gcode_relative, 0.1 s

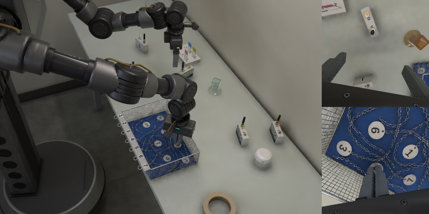R 611 -239 817, 0 0 -100, -91 41 0, 3. L 628 124 946, 0 0 -100, 0 -100 0, 110. Base. Camera 435 -1095 1956, 8 67 -74, 100 -9 3

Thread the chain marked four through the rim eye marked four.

T1 G91 G1 X0.0 Y0.0 Z0.0 A0.0 B0.0 C0.0 S6.7
